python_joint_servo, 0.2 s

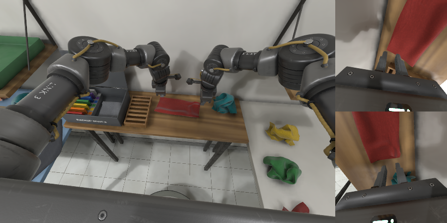R joints 90 8 -119 69 -59 1 64, 634 -126 84, 17 0 -99, 99 0 17, 25. L joints 85 3 -111 57 -60 -6 60, 674 92 78, 27 0 -96, -96 -7 -27, 23. Torso joints 794. Base. Head 6 54. Camera 122 7 679, 58 6 -81, 10 -99 0
right.servo_j([1.571, 0.144, -2.073, 1.209, -1.023, 0.017, 1.111])
right.gripper.move(0.025)
left.servo_j([1.478, 0.059, -1.935, 0.989, -1.054, -0.107, 1.042])
left.gripper.move(0.023)
torso.move(0.794)
base.move(0.000, 0.000, 0.000)
head.move(0.100, 0.951)

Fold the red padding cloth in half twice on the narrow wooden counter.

right.servo_j([1.579, 0.158, -2.064, 1.238, -1.027, 0.006, 1.122])
left.servo_j([1.484, 0.070, -1.921, 1.016, -1.066, -0.117, 1.066])
